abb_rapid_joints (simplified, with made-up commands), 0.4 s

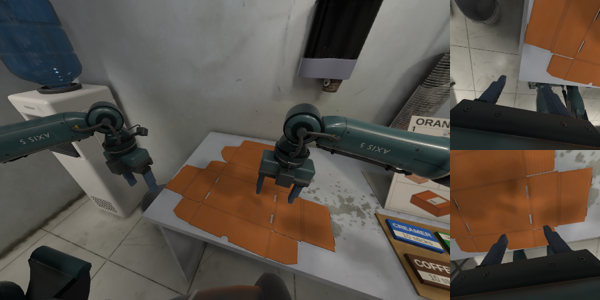R joints 92 25 -84 107 -86 93 -95, 403 -40 112, 1 5 -100, -6 -100 -5, 74. L joints 109 83 -103 122 -80 91 -147, 346 338 101, -2 -10 -99, -12 -99 10, 76. Torso joints 248. Base. Head 15 35. Camera 114 23 443, 79 21 -58, 26 -97 0
T_ROB_R: MoveAbsJ [92.0,25.2,-83.7,106.7,-86.2,93.3,-94.7], v10, fine, tool0;
T_ROB_R: g_MoveTo 74.1;
T_ROB_L: MoveAbsJ [108.5,82.6,-102.6,122.4,-79.6,91.0,-147.1], v10, fine, tool0;
T_ROB_L: g_MoveTo 75.9;
Set_torso [248.1];
Set_base [0.0,0.0,0.0];
Set_head [14.8,35.4];

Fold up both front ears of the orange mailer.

T_ROB_R: MoveAbsJ [84.8,39.9,-86.8,125.4,-93.4,86.9,-87.9], v300, fine, tool0;
T_ROB_R: g_MoveTo 39.6;
T_ROB_L: MoveAbsJ [103.1,68.2,-108.3,122.4,-84.6,78.4,-134.3], v300, fine, tool0;
T_ROB_L: g_MoveTo 40.4;
Set_base [-0.1,0.0,0.0];
